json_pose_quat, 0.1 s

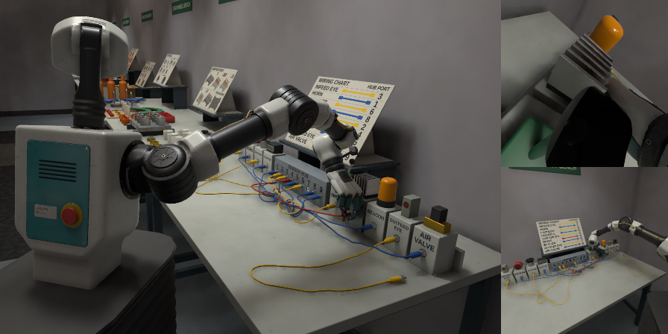R 482 -568 51, 3 -3 -100, -73 -68 0, 9, tips 11 33 124, 24 57 125, 7 56 125, -10 43 56, -22 42 51. Base. Camera -640 -515 522, 93 21 -29, 23 -97 3
{"arm": {"position": [0.482, -0.568, 0.051], "rotation": [0.007, 0.917, -0.399, 0.018], "gripper": 0.009, "thumb": [0.011, 0.033, 0.124], "index": [0.024, 0.057, 0.125], "middle": [0.007, 0.056, 0.125], "ring": [-0.010, 0.043, 0.056], "little": [-0.022, 0.042, 0.051]}, "base": [0.000, 0.000, 0.000]}

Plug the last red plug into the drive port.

{"arm": {"position": [0.487, -0.574, 0.053], "rotation": [0.008, 0.918, -0.396, 0.024], "gripper": 0.000, "thumb": [0.019, 0.060, 0.113], "index": [0.021, 0.045, 0.120], "middle": [0.006, 0.046, 0.120], "ring": [-0.011, 0.042, 0.056]}}
